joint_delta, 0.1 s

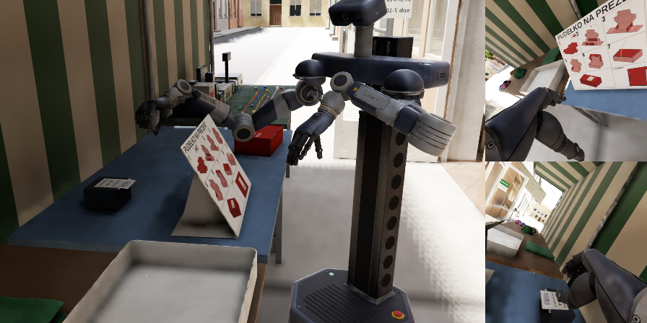R joints 41 64 -26 62 78 -62 -36, 698 -309 1038, 49 40 -77, 73 30 62, 31, tips 15 24 124, 21 69 126, 4 70 125, -12 71 122, -27 72 109. L joints 47 91 -67 128 64 -98 73, 417 139 995, 7 0 -100, -100 1 -7, 96, tips 15 12 123, 21 -104 125, 4 -106 125, -12 -107 122, -28 -103 103. Torso joints 492. Base. Camera 1285 1064 1398, -54 -78 -31, -82 57 -1

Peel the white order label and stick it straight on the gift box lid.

R487454526491506586415500t500500500i500500500m500500500r500500500 Lt500500500i500498500m500501501l500499499 B500500500
